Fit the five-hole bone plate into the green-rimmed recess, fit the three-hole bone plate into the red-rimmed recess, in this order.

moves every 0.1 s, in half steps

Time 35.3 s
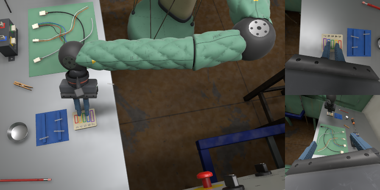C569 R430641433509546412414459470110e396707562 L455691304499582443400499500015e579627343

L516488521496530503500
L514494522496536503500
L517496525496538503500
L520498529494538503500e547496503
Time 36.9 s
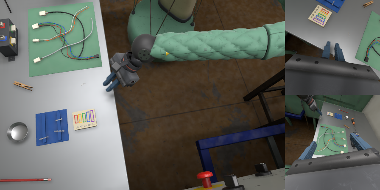C569 R430641433509546412414459470110e396707562 L474691330438573471457499590015e630624351

L518498529496538503500e526486509
L513500524496534503500
L514510522498524502500
L516520521500516502500
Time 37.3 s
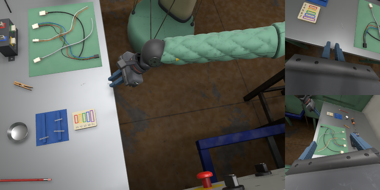C569 R430641433509546412414459470110e397707562 L477693335431571484478500597015e636622354

L511520516500508500500
L503514507498504500500
L501506504
L500500502
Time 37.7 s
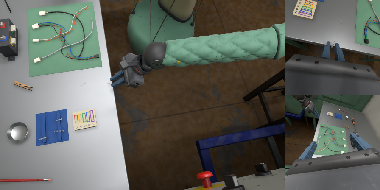C569 R430641433509546412414459470110e397707562 L478696336431571486480501598015e637623354

hold
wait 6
L498502502502502500500
L496506503
L494508503
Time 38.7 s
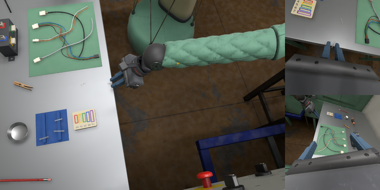C569 R430641433509546412414459470110e397707562 L477697335431571487481500598015e637623354

L496506503
L498502502
L500500502
hold
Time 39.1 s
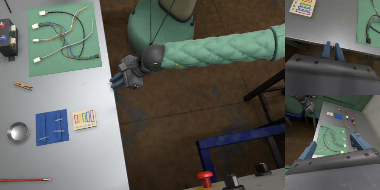C569 R430641433509546412414459470110e397707562 L477699335431571487481500598015e636623354

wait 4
L499496504500500500493
hold
hold
hold
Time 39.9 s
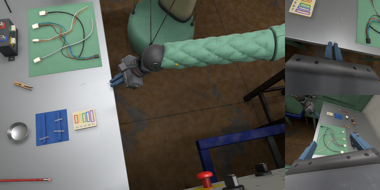C569 R430641433509546412414459470110e397707562 L477699335431571487481500598007e636623354

hold
L500496502
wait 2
L500496502500500500503
L500496502500500500503
L500498502500500500503
L501498504500500500503
